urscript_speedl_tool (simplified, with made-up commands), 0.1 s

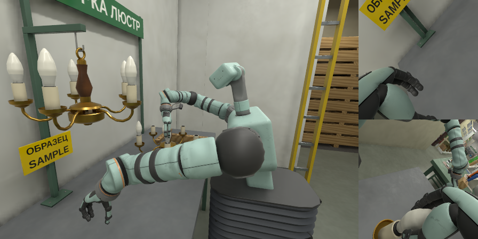R -52 286 852, 0 100 1, -2 1 -100, 28, tips 13 19 104, 20 60 105, 5 60 105. L -229 413 445, 0 100 0, 97 0 -26, 45, tips 12 -10 104, 20 -68 105, 6 -68 105. Base. Camera 498, 0 24 97, 100 -2 0

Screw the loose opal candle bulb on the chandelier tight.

right: speedl(in_tool([0.006, -0.001, 0.001, 0.02, 0.01, 1.90]), a=5)
right: rq_move(213)
right: set_thumb([0.000, 0.000, 0.000])
right: set_index([0.000, 0.000, 0.000])
right: set_middle([0.000, 0.000, 0.000])
left: speedl(in_tool([0.000, 0.000, 0.000, 0.00, 0.00, 0.00]), a=5)
left: rq_move(112)
left: set_thumb([0.000, 0.000, 0.000])
left: set_index([0.000, 0.000, 0.000])
left: set_middle([0.000, 0.000, 0.000])
set_base([0.000, 0.000, 0.00])
